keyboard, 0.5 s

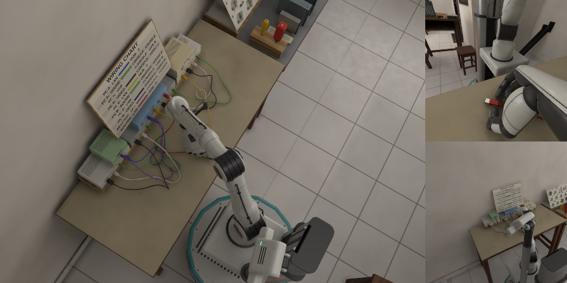R 105 1972 664, 44 89 10, 23 0 -97, 12, tips 24 43 154, 25 90 157, 9 62 106, -14 57 94, -30 55 85. Base. Camera 1973, 5 94 33, 100 -6 0

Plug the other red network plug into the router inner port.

> d1 f3 x5 thumb 0 4 1 index 0 -5 0
